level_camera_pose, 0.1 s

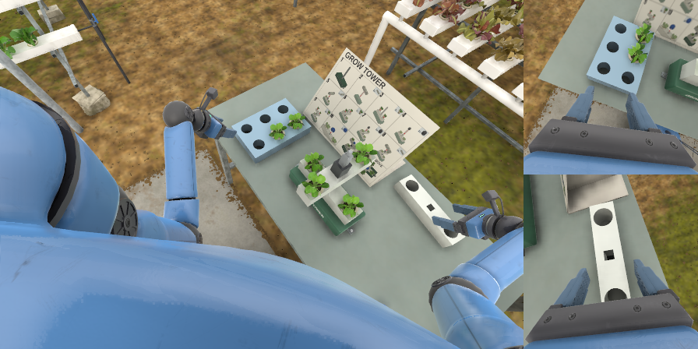R 602 803 247, -26 83 50, 89 0 46, 80. L -122 706 520, 42 80 42, 71 0 -70, 58. Base. Camera 891, 0 90 44, 100 0 0
R651701312474583550589500546080 L469677380542580542571500430058 B500500500

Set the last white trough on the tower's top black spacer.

R650701312
